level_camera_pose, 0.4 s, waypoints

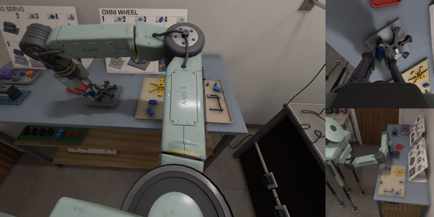R -300 416 411, 5 97 24, 53 -23 81, 20. Base. Camera 489, 0 79 62, 100 0 0
R425604353505597524553477581020 B500500500

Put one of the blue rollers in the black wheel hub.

R425605353505597524552477582012
